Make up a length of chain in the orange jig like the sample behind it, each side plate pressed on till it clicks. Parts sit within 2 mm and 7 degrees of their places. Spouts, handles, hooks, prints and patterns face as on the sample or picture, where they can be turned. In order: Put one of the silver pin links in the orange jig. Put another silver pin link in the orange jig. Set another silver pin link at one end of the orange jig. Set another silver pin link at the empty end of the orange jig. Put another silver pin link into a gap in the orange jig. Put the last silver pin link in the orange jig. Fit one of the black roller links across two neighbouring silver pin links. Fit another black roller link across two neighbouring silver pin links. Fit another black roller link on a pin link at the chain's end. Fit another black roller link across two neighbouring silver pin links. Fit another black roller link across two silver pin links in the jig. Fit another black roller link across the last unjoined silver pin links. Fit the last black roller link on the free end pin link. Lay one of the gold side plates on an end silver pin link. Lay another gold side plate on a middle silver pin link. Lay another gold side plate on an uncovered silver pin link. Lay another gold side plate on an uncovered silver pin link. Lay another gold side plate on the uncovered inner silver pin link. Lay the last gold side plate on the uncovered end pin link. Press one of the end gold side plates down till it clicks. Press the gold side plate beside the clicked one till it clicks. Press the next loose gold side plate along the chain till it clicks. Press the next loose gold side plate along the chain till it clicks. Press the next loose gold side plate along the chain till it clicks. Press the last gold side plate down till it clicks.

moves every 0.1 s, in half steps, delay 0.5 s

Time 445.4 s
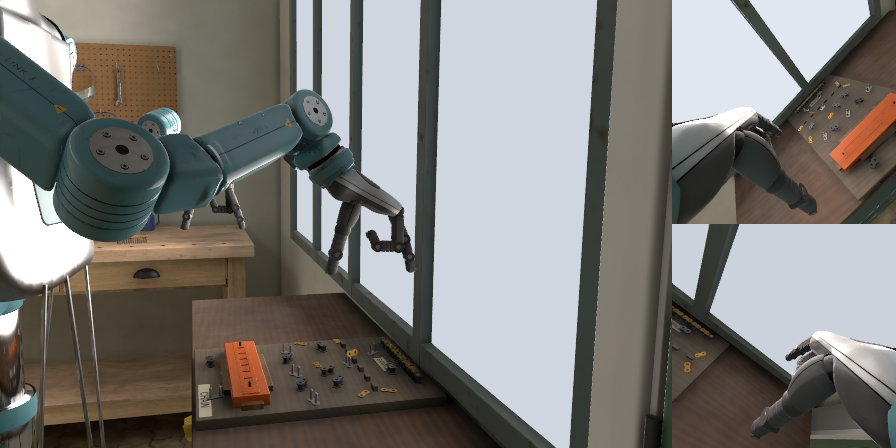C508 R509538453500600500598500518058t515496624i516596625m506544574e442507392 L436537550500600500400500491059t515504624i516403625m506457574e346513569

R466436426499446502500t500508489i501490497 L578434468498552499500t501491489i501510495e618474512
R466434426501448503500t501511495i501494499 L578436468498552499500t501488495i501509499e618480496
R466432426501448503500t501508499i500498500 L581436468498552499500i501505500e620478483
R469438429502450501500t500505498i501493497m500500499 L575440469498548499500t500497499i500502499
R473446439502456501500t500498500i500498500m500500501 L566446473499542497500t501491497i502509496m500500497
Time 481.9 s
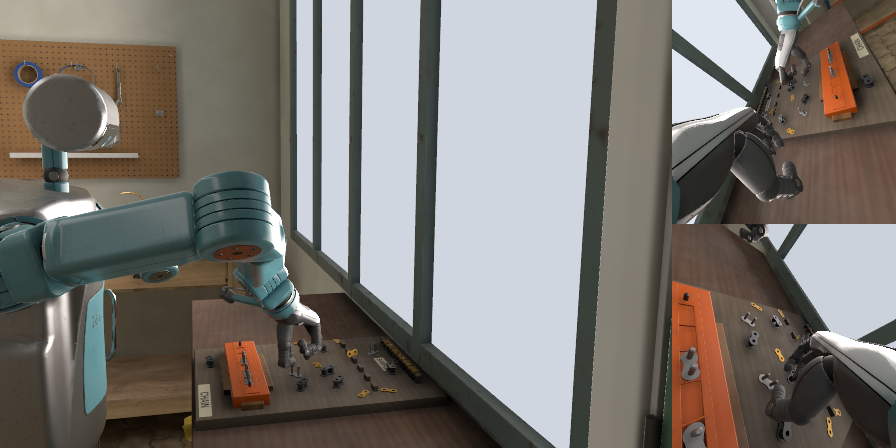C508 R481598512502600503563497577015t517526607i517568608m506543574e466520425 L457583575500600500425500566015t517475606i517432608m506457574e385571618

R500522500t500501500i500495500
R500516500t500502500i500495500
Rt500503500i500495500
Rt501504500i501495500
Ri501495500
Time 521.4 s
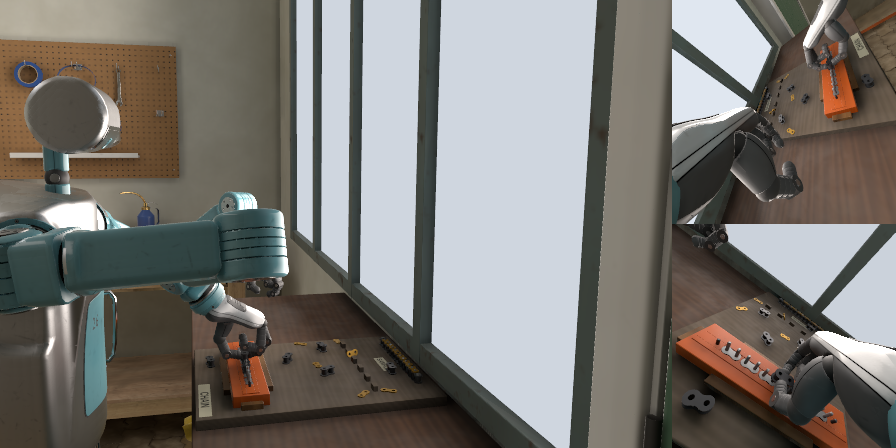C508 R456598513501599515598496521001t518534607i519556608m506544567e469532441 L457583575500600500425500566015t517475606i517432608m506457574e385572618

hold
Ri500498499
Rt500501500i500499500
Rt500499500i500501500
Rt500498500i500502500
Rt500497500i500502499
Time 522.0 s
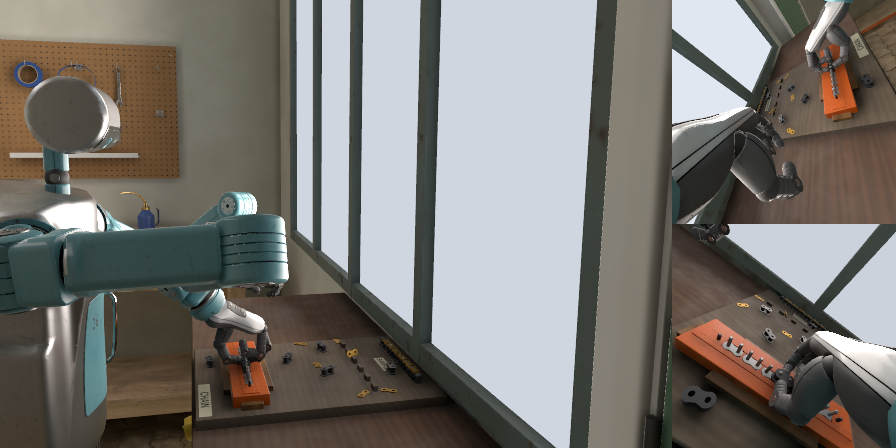C508 R456599513501599515598496521001t518534607i519556608m506544567e469533441 L457583575500600500425500566015t517475606i517432608m506457574e385572618

Rt500497500i500503500
Rt500494500i499508500m500500502
Rt499490500i498513500m500500504
Ri498511499m500500505
Rt499496500m500500504
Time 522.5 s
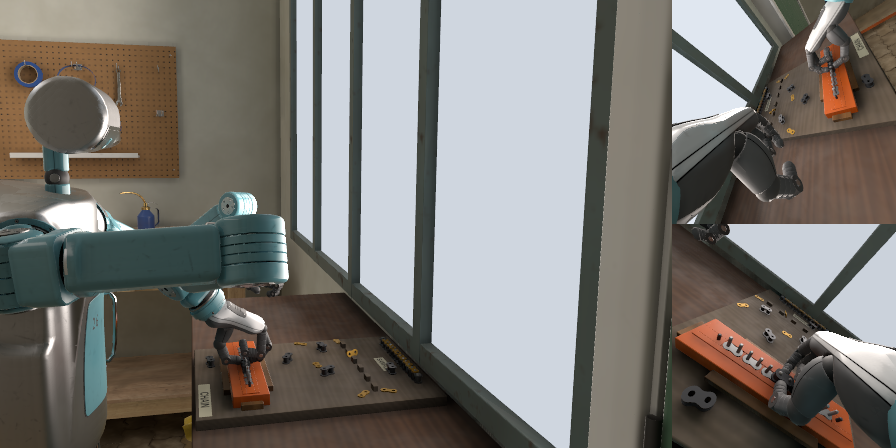C508 R456599513501599515598496521004t518532607i519558608m506544567e469533441 L457583575500600500425500566015t517475606i517432608m506457574e385572618

hold
hold
Rm500500501
hold
R500496500
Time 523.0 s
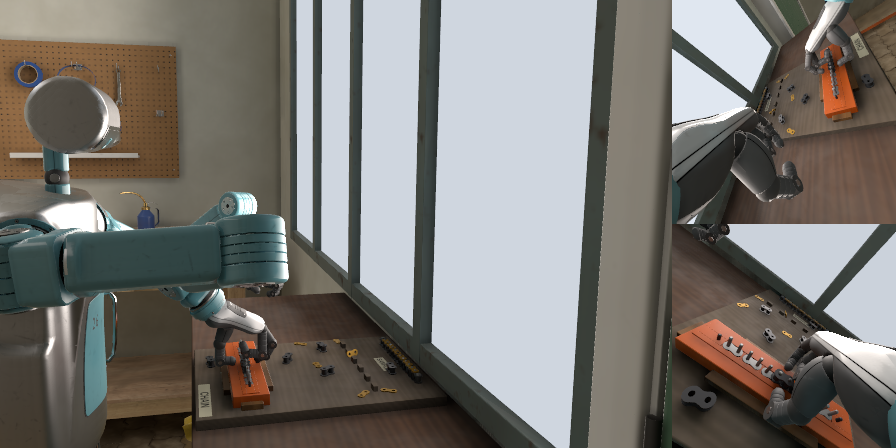C508 R456599513501599515598496521021t517521607i517571608m506544573e469533441 L457583575500600500425500566015t517475606i517432608m506457574e385572618

R502486500
R505472505500498500500e499476494
R515462516498494500500e497466497
R530460530496488499500e497470495
R549474551494478499500e498480501
R567490565492468498500e497490512
R573498573493466496500e497494522
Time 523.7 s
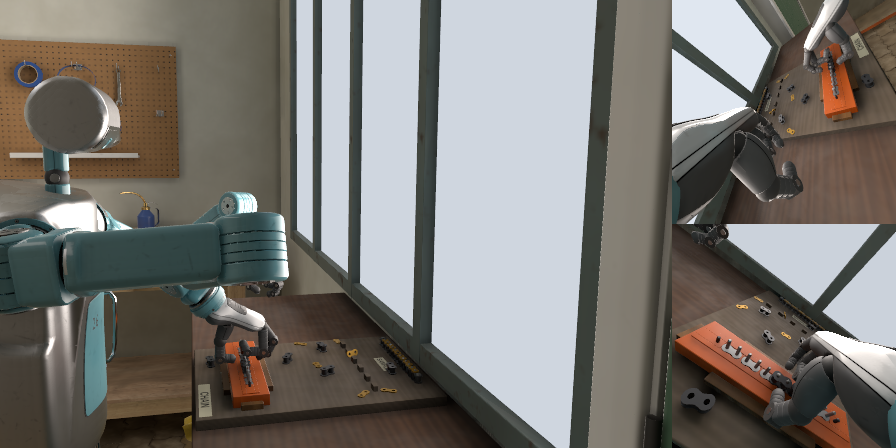C508 R456595514501599515597496522021t517521607i517572607m506543574e469531441 L457583575500600500425500566015t517475606i517432608m506457574e385572618

R576500576493466496500
R576500576493466494500
R573502573493466494500
R565506565493466494500
R553512554495470495500
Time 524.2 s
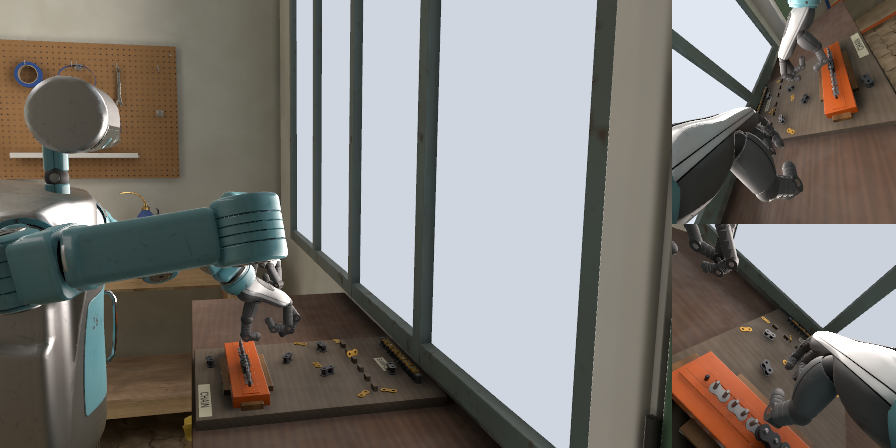C508 R472590529500600509589496545021t517521607i517572607m506543574e468526443 L457583575500600500425500566015t517475606i517432608m506457574e385572618

R536528538497482495500
R521538524e496522526
R510538511
R503528505
R502514500
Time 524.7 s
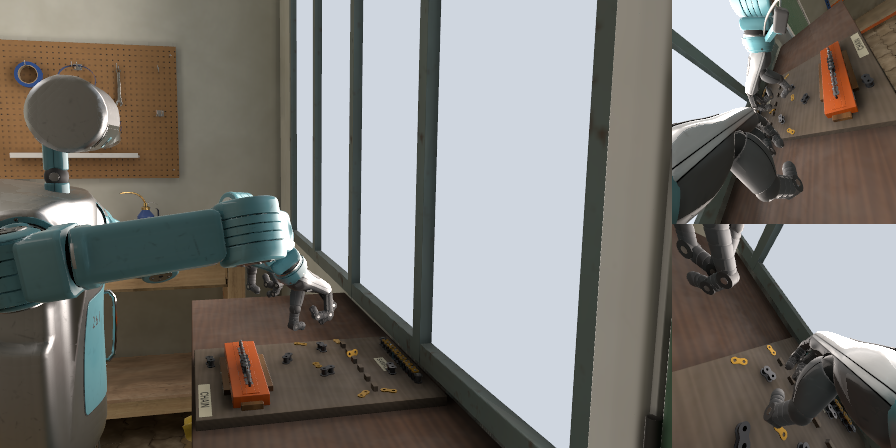C508 R489592545502600502573497568021t517521607i517572607m506544574e466529454 L457583575500600500425500566015t517475606i517432608m506457574e385572618

R500506500
hold
hold
R498504500t500504500i500496500
R498512500t501505500i501495500
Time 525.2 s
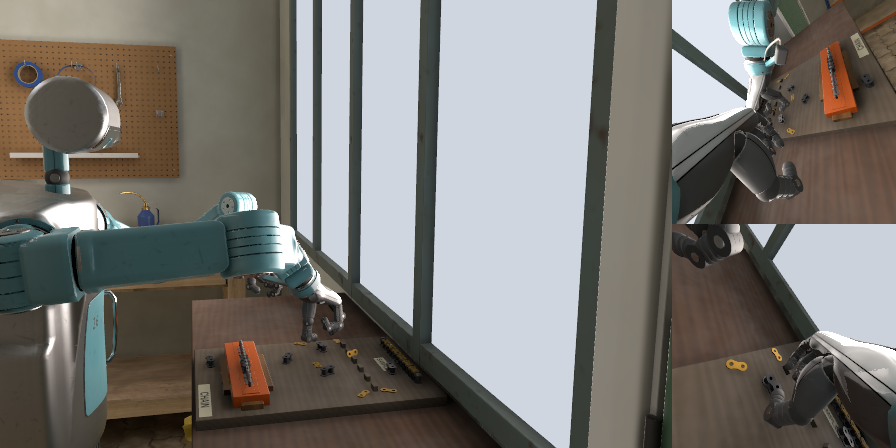C508 R491599547503600502572496569021t517521607i517572607m506544574e466534458 L457583575500600500425500566015t517475606i517432608m506457574e385572618

R498520500i501495500
R498522500i500495500
R500520500t500502500i500495501
R500516502t500502500i500495500
Rt500503500i501495500
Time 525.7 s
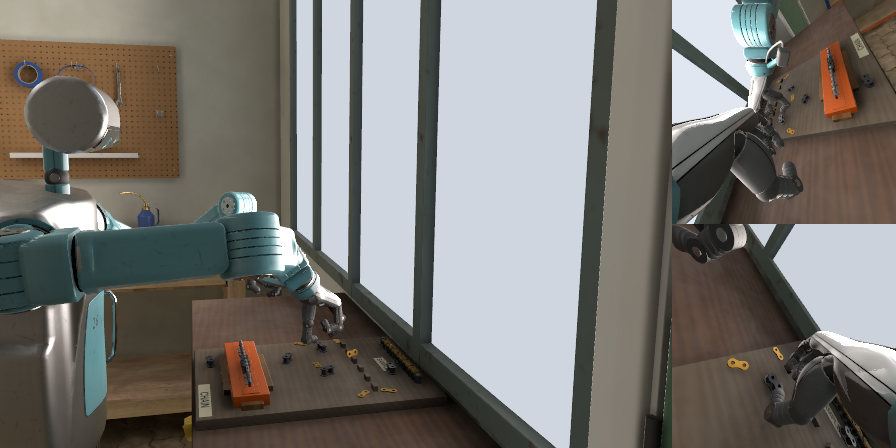C508 R491601547503600502572496569016t517525607i517568607m506543574e466535458 L457583575500600500425500566015t517475606i517432608m506457574e385572618

R500502500t500503500i501495500
Rt500504500i500495500
Rt500504500i500495500
Rt500504500i500495500
Rt501504500i501495500
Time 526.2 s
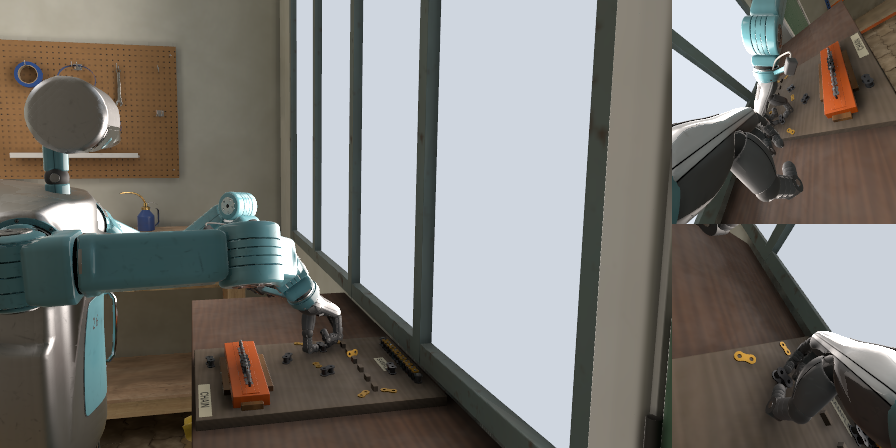C508 R490605548503600502572496569008t517529607i518561608m506543574e466538459 L457583575500600500425500566015t517475606i517432608m506457574e385572618

Rt500500499i500498499
Rt501502497i501497497m500500498
Rt501503497i501496496m500500497
Rt501505498i501495498m500500497
R498498500i501495498m500500497
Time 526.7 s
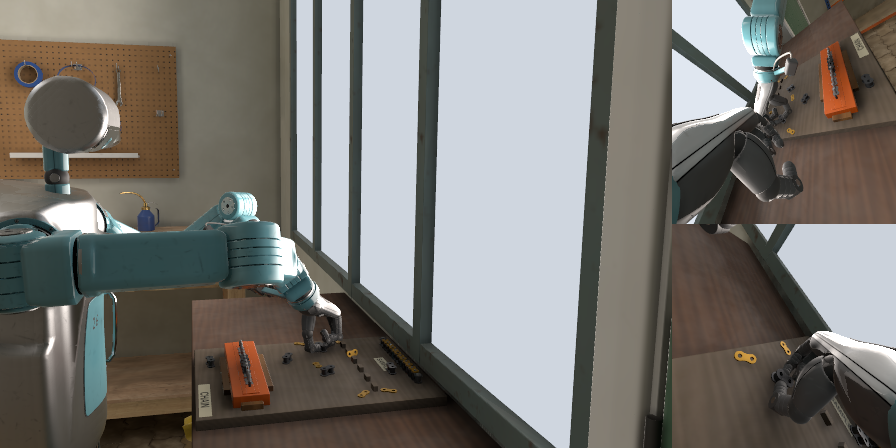C508 R490605547503600502572496569001t517533607i518556609m506543574e466538459 L457583575500600500425500566015t517475606i517432608m506457574e385572618

R496490499m500500497
R488480497m500500497
R467472490500512500500e501476496
R445472483500524502500m500500497e499468498
R423474477500532502500e497472503
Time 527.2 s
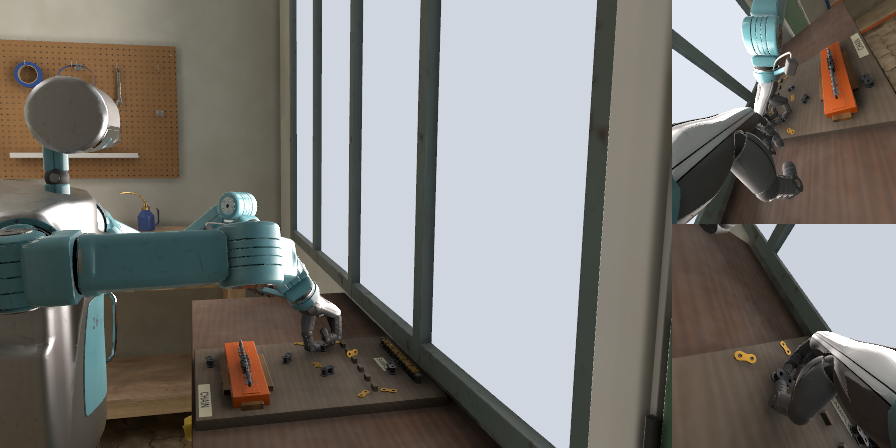C508 R490605547503600502572496569001t518533607i519555608m506544570e466537459 L457583575500600500425500566015t517475606i517432608m506457574e385572618

R410474474502536500500m500500497e493472513
R404476473500538500500e491476520
R404476473500538500500m500501498e486482534
R411480475500538500500e487506538
R423484477500534502500e490532535
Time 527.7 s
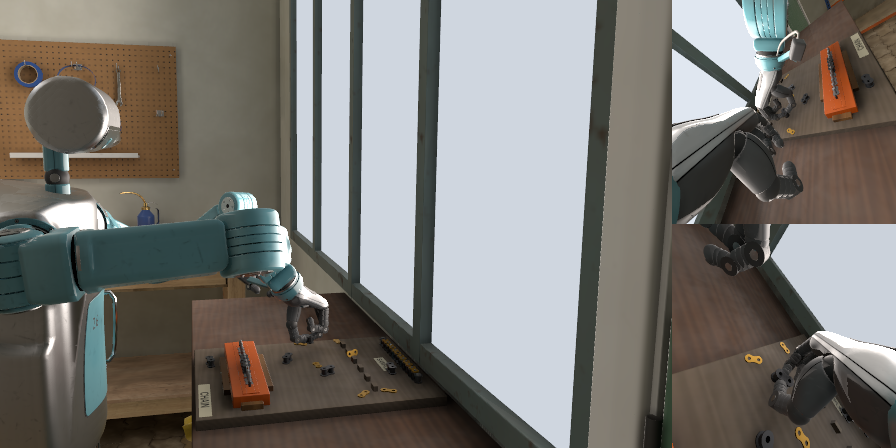C508 R477598543502600502584497555001t518534607i519555608m507544566e466532458 L457583575500600500425500566015t517475606i517432608m506457574e385572618

R442496484500524502500e493548527
R464506489498512501500e496546516
R483510496e498536508
R494508499e500524502
Re500514500
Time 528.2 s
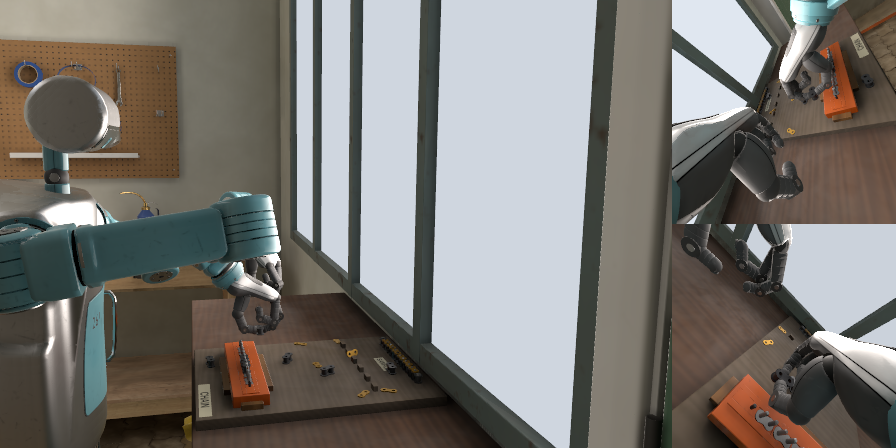C508 R454592537503600503597496525001t518534607i519555608m507545563e463531465 L457583575500600500425500566015t517475606i517432608m506457574e385572618

hold
hold
R500500500502500500500
R498502500508498502500
R496502499512498503500
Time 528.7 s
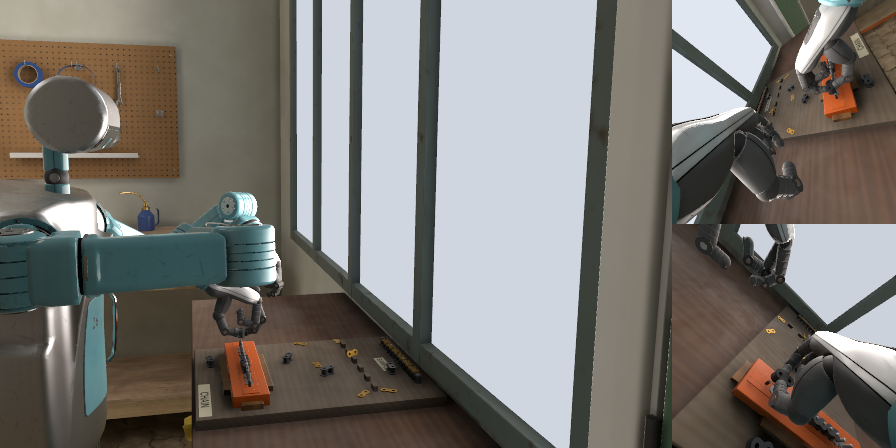C508 R451594536503600502597497522001t518534607i519555608m507545563e463539467 L457583575500600500425500566015t517475606i517432608m506457574e385572618

R498504500510498502500
R498504500
R500506500
R500506500e500516500
R500508500e498526501
R500510500e498524500
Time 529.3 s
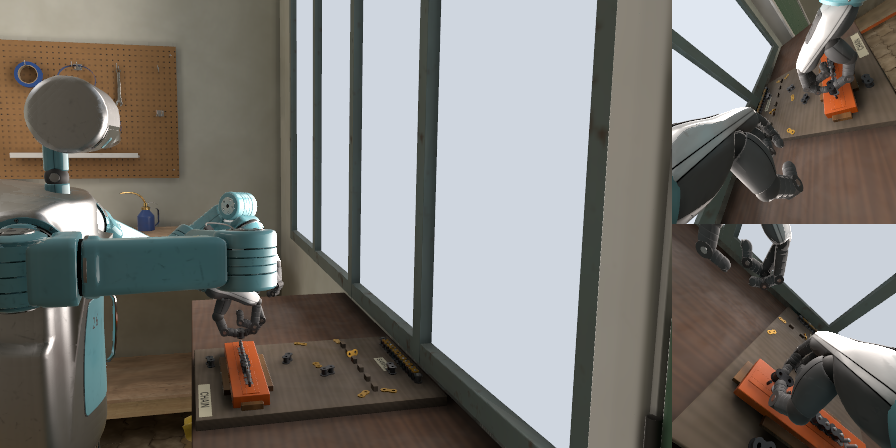C508 R450594536502600507597497523001t518534607i519555608m507545563e464541464 L457583575500600500425500566015t517475606i517432608m506457574e385572618

R500510500e498516500
R500512500
R500512500
R500512500
R500510500
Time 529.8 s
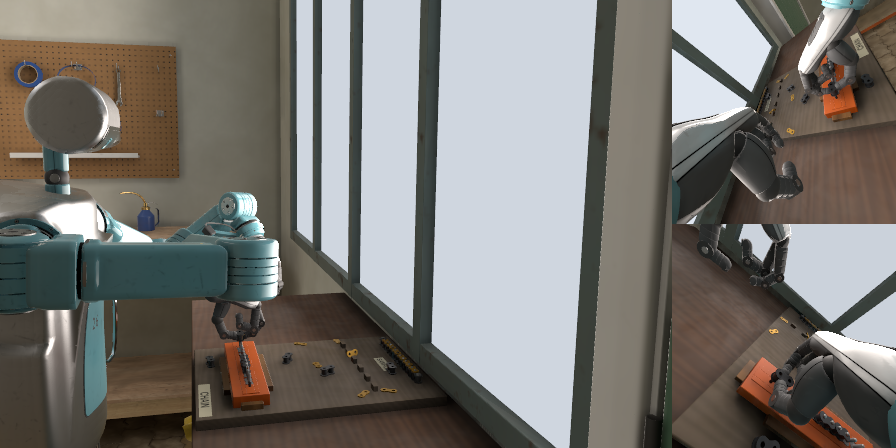C508 R450596536501600508597497523001t518534607i519555608m507545563e464545464 L457583575500600500425500566015t517475606i517432608m506457574e385572618

Rt499502499
Rt499501499i500496498m500500502
Rm500499503
hold
Rt500501500i501498499m500500501
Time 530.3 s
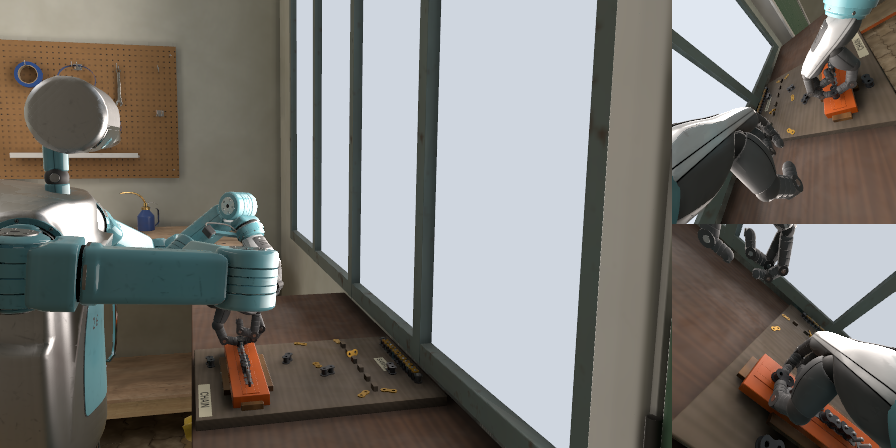C508 R450599536501600508597497523001t518534607i519556609m507545563e464547464 L457583575500600500425500566015t517475606i517432608m506457574e385572618

Rt501500500i501500500m500500498
Rt500499500i500501500
Rt500498500i500502500m500501498
Rt500497500i500502499
Rt500496500i500503500
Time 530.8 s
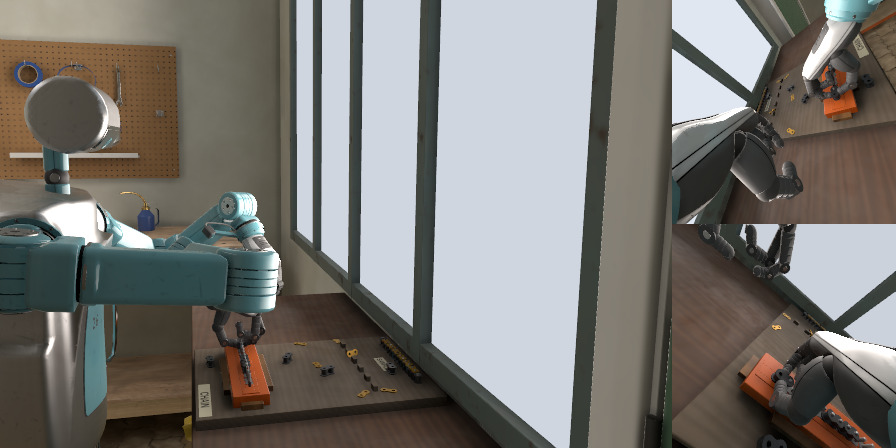C508 R450599536501600508597497523001t517534607i519555609m507544566e464547464 L457583575500600500425500566015t517475606i517432608m506457574e385572618

Rt499492501i498510500m500499504
Rt499489500i498515499m500500506
Rt499490501i498513499m500500506
Rt499496499m500500506
Rm500499505
